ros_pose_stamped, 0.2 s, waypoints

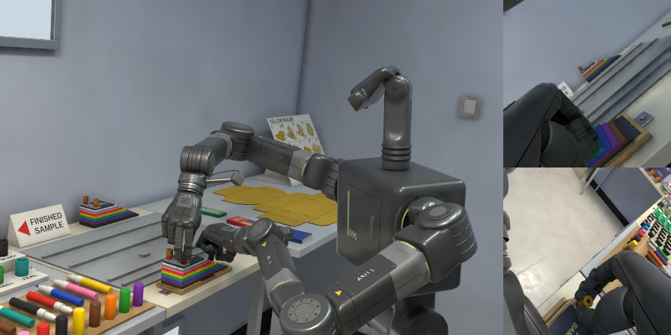R 471 -102 86, 0 1 -100, 46 89 1, 6, tips 13 35 124, 23 53 125, 6 59 126, -10 41 57, -22 41 52. L 385 -204 42, 24 -48 -84, -38 75 -54, 0, tips 21 -44 80, 18 -44 123, 6 -44 75, -10 -40 66, -22 -39 60. Base. Camera 788 1195 556, -32 -93 -19, -95 31 10
right_pose: {position: {x: 0.4714, y: -0.1017, z: 0.0859}, orientation: {x: 0.238, y: 0.971, z: 0.003, w: 0.000}}
right_gripper: {position: 0.0058}
right_thumb: {thumb_x: 0.0128, thumb_y: 0.0351, thumb_z: 0.1240}
right_index: {index_x: 0.0232, index_y: 0.0527, index_z: 0.1252}
right_middle: {middle_x: 0.0062, middle_y: 0.0590, middle_z: 0.1256}
right_ring: {ring_x: -0.0102, ring_y: 0.0409, ring_z: 0.0570}
right_little: {little_x: -0.0217, little_y: 0.0408, little_z: 0.0521}
left_pose: {position: {x: 0.3849, y: -0.2037, z: 0.0424}, orientation: {x: -0.223, y: 0.933, z: -0.275, w: 0.064}}
left_gripper: {position: 0.0000}
left_thumb: {thumb_x: 0.0214, thumb_y: -0.0437, thumb_z: 0.0804}
left_index: {index_x: 0.0179, index_y: -0.0442, index_z: 0.1227}
left_middle: {middle_x: 0.0061, middle_y: -0.0435, middle_z: 0.0745}
left_ring: {ring_x: -0.0102, ring_y: -0.0401, ring_z: 0.0663}
left_little: {little_x: -0.0225, little_y: -0.0388, little_z: 0.0600}
base: {forward: 0.0000, left: 0.0000, turn_left: 0.000}

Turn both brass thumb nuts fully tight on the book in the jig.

right_pose: {position: {x: 0.4722, y: -0.1023, z: 0.0856}, orientation: {x: 0.295, y: 0.956, z: 0.002, w: -0.002}}
right_gripper: {position: 0.0000}
right_thumb: {thumb_x: 0.0174, thumb_y: 0.0516, thumb_z: 0.1184}
right_index: {index_x: 0.0215, index_y: 0.0455, index_z: 0.1223}
right_middle: {middle_x: 0.0057, middle_y: 0.0506, middle_z: 0.1221}
right_ring: {ring_x: -0.0101, ring_y: 0.0424, ring_z: 0.0562}
right_little: {little_x: -0.0214, little_y: 0.0412, little_z: 0.0512}
left_pose: {position: {x: 0.3899, y: -0.2013, z: 0.0359}, orientation: {x: -0.232, y: 0.934, z: -0.266, w: 0.064}}
left_thumb: {thumb_x: 0.0206, thumb_y: -0.0442, thumb_z: 0.0807}
left_index: {index_x: 0.0179, index_y: -0.0406, index_z: 0.1211}
left_middle: {middle_x: 0.0063, middle_y: -0.0438, middle_z: 0.0754}
left_ring: {ring_x: -0.0103, ring_y: -0.0394, ring_z: 0.0672}
left_little: {little_x: -0.0217, little_y: -0.0386, little_z: 0.0603}
base: {forward: 0.0000, left: 0.0004, turn_left: 0.000}
